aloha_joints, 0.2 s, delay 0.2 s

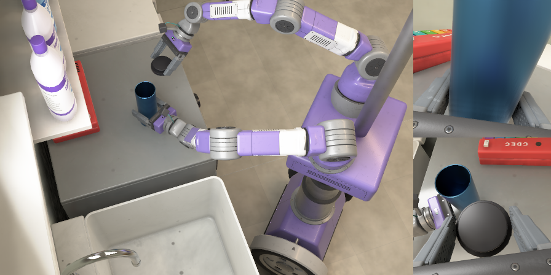R joints -26 67 -30 55 53 47 103, 672 80 1068, 33 57 -75, 87 -50 0, 76. L joints 28 77 17 80 142 52 -20, 701 181 918, 97 -22 -11, -22 -98 0, 76. Torso joints 308. Camera 58 1038 2525, 20 -45 -87, -90 -44 2
[0.494, 1.345, 0.299, 1.405, 2.482, 0.903, -0.345, 0.81, -0.454, 1.163, -0.520, 0.952, 0.924, 0.827, 1.797, 0.81, 0.308]

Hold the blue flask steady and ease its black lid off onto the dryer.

[0.494, 1.347, 0.300, 1.403, 2.481, 0.903, -0.343, 0.70, -0.328, 1.276, -0.460, 0.946, 1.006, 0.804, 1.553, 0.71, 0.308]
